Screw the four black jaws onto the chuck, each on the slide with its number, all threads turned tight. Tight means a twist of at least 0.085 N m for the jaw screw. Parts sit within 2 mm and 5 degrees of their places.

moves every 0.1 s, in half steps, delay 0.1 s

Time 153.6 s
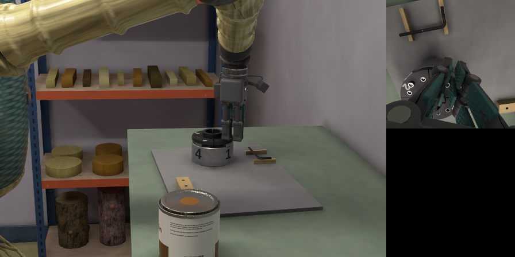C517 R525606595500600500472500404008e511502484

R496500494500548500500
R496500494500544500500
R496500496500532500500
R496500498500520500500
R498500500500510500500
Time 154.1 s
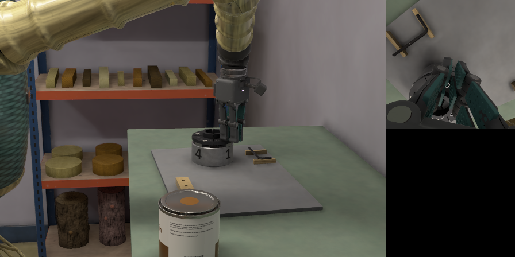C517 R524606593500600500440500420008e509499484

hold
hold
R496500500500518500500
R494500498500538500500
R494500496500546500500
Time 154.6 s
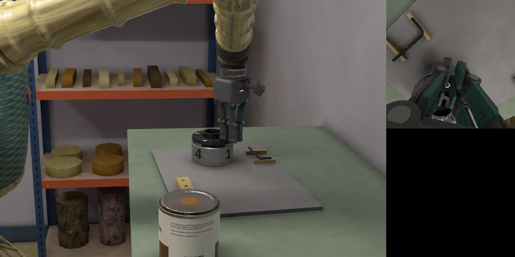C517 R524606593500600500430500428008e509498485

R492500498500546500500
R492500498500542500500
R494500498500536500500
R494500500500528500500
R496500500500520500500
